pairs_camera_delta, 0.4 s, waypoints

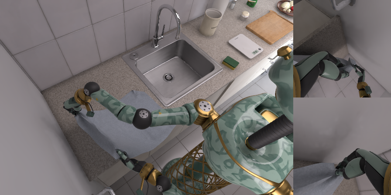R -311 66 800, -9 52 85, -100 -7 -7, 0, tips 12 31 105, 18 39 105, 4 37 105. L -109 212 708, -67 -72 -18, 44 -19 -88, 0, tips 13 -33 105, 18 -42 105, 4 -36 104. Camera 1867, 5 -52 -85

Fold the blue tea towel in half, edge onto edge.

R: position x=+0 y=-4 z=-6 thumb thumb_x=+6 thumb_y=+37 thumb_z=-23 index index_x=-4 index_y=-24 index_z=-15 middle middle_x=+1 middle_y=-13 middle_z=-9 | L: position x=+1 y=-4 z=-7 thumb thumb_x=+5 thumb_y=-37 thumb_z=-23 index index_x=-4 index_y=+26 index_z=-16 middle middle_x=+1 middle_y=+10 middle_z=-7
